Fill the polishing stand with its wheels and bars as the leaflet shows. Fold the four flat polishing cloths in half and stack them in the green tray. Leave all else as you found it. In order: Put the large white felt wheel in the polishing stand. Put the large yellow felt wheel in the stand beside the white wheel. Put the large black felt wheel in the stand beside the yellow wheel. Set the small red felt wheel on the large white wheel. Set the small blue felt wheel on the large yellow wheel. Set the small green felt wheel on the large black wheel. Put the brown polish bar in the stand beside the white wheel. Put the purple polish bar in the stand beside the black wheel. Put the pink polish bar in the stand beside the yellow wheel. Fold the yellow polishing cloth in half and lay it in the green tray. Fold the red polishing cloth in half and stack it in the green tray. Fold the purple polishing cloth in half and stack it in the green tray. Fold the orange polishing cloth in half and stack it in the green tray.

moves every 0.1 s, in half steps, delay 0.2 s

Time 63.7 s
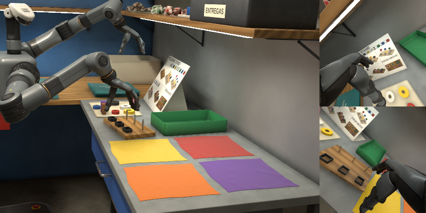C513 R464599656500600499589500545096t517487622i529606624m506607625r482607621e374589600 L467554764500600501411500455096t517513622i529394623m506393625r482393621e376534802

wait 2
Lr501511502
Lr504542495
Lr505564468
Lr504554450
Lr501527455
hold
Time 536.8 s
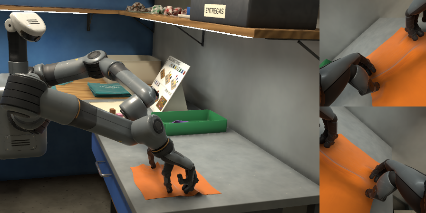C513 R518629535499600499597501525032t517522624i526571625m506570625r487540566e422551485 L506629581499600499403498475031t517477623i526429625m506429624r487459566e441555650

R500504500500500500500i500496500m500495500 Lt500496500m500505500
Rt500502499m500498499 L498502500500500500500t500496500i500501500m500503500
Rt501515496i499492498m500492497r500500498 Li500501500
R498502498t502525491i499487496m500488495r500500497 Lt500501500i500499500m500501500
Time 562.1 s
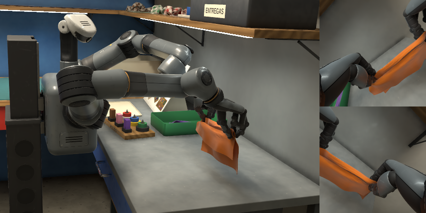C513 R560591554517598505593483532000t515538622i524551625m506557621r486543556e450546500 L545591598516599505407517469000t513456621i524447626m506439621r486457556e472535666

R503498510500496498500 L497498508500496500500
R506496521498492498500 L494496517498494498500
R508496531498488496500 L491494525498490498500
R511494540499484494500 L488494531496488498500
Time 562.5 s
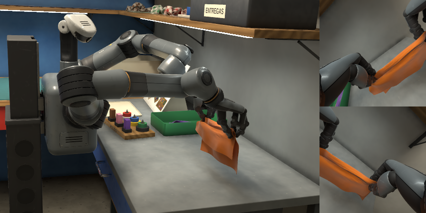C513 R560590555517598506592482534000t515538622i524551625m506557621r486543556e450547500 L544591599516599505407517467000t513456621i524447626m506439621r486457556e472535666

R513492546499482494500 L486494533497486496500
R512492548499482494500 L486492535498486496500
R512494548499482494500 L486492535498484496500t508474487
R512494550499482494500 L486492533497484496500
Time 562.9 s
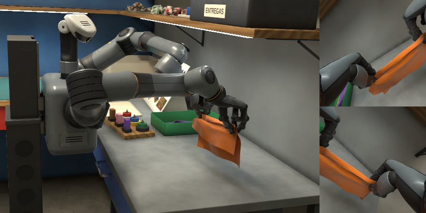C513 R562589563520598506588479543000t515538622i524551625m506557621r486543556e456548499 L542589604518598504410519460000t513456621i524447626m506439621r486457556e470532671

R510494550499482494500 L488492533496486498500
R510494550499482494500 L488494533498486498500
R510494550499484494500 L488494533498486496500
R510494550501484494500 L486492533498486496500
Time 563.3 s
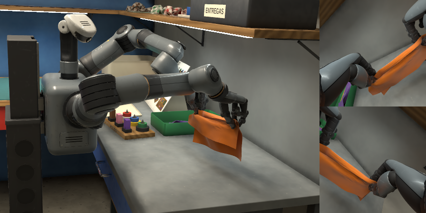C513 R565588575524597508579476556000t515539622i524551625m506557621r486543556e464551500 L539587612521598504417520448000t512456621i524447626m506439621r486457556e468530675

R510496550501484494500 L488492533498486496500
R510496552501484494500 L488494533498486496500
R508496551499484494500 L488496531498488498500
R508496549499484494500 L490494531498486498500
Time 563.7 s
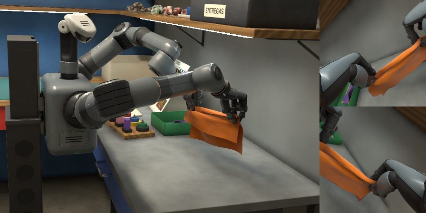C513 R567587586526596511571473565000t514539622i524551625m506557621r486543556e473554501 L536586619524597505424523439000t512456621i524447626m506439621r486457556e466528679

R508496549501484494500 L490496531498486496500
R508496551500484496500 L490496531498488496500
R506496551500484496500 L488496531498488496500
R506498553500486496500 L490496531497488496500
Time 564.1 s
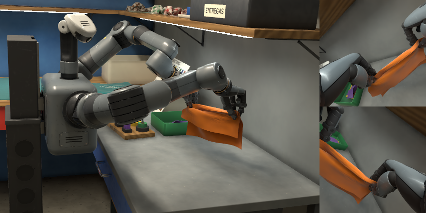C513 R569586597529595514561470574000t514539622i524550625m506557621r486543556e482558504 L534585626527596506431524432000t512456621i524447626m506439621r486457556e464527683

R506498551498486496500 L490496529498488498500
R506498551498486496500 L490498529498488498500
R506500551498486496500 L490500529498488498500
R504500553498486496500e535506528 L492498529498488498500
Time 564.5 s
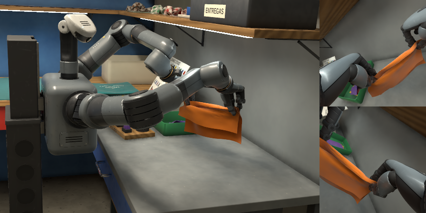C513 R570585609530594517551470580000t514539622i524550625m506557621r486543556e491562508 L532584633528596507438524426000t512456621i524447626m506439621r486457556e461526686

R504500553498486496500e535506530 L492498529497490496500
R504500551500486496500 L492500529497490496500
R504500551500488496500 L492500529498488498500
R504500551498488496500 L492500529498488498500
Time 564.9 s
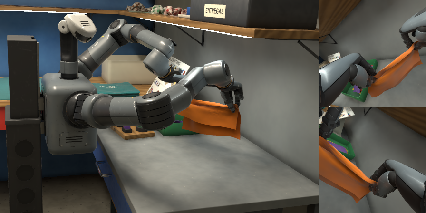C513 R571585620530593519542469586000t514539622i524550625m506558621r486543556e499564515 L530584639531595507445524420000t512456621i524447626m506439621r486457556e459525690

R502500551498488496500 L494498530498490496500
R502500553498488496500 L492498529498490496500
R502500553498486496500 L492500529498490498500
R502500553500486498500 L495500528498490498500
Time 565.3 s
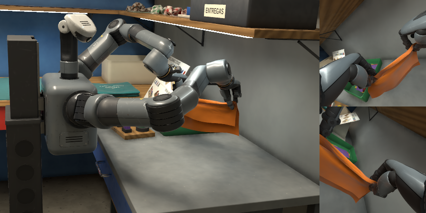C513 R572586631531593521533469589000t514539622i524550625m506558621r486543556e506567522 L529584645533594509452524416000t512456621i524447626m506439621r486457556e457525694

R502502551500488498500 L495500528498490496500
R500502550500490496500 L495498528498490496500
R500500550498488496500 L494498530498490498500
R500500552498488496500e519496543 L494498530498490498500
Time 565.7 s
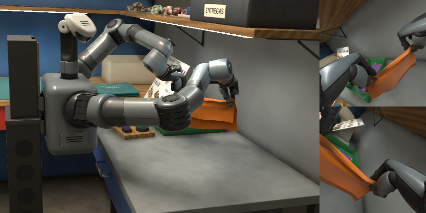C513 R572586643530592523523469592000t514539622i524550625m506558621r486543556e512569531 L528584652534593510459524412000t512456621i524447626m506439621r486457556e455525697

R500500552500488496500 L495500528498490496500
R498500552500488496500 L495500528498490496500
R498500550500490496500 L497498528498490496500e486496512
R498500550500490496500 L496498530498490496500e484496512
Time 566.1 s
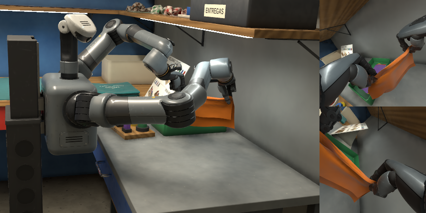C513 R572586654531592525514469594000t514539622i524550625m506558621r486543556e516569540 L527584658536593511467524409000t512456621i524447626m506439621r486457556e453526700

R498500552500490496500 L495498528498492496500
R498500552500490496500 L495500528498492498500
R498500550500490496500 L496500530498492498500
R498500550500490496500 L498500530498492496500
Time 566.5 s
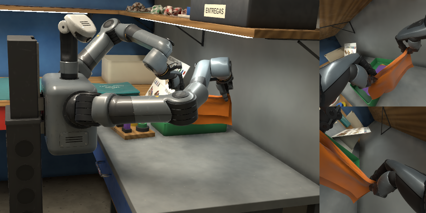C513 R571586666531591528506469595000t514539622i524550625m506558621r486543556e519570550 L526584664538592512474524407000t512456621i524447626m506439621r486457556e450525703

R496500550500490496500 L497498528498492496500
R496502550500490496500 L497498528498492496500
R496500550500490496500 L497498528498492496500
R496500548500490496500 L497500528500492498500
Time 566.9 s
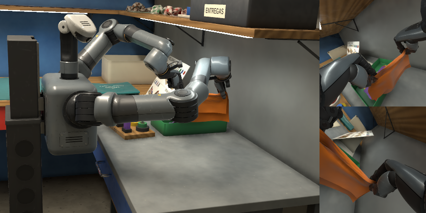C513 R571586677531590530498469595000t514539622i524550625m506558621r486543556e521571560 L526584671539591514480523405000t512456621i524447626m506439621r486457556e448526706

R497500544500492498500 L497500526500492498500
R498502536500494498500e498494536 L497498522498494498500
R497500526 L498498514498496498500
R498498518502498498500 L499498508500498498500
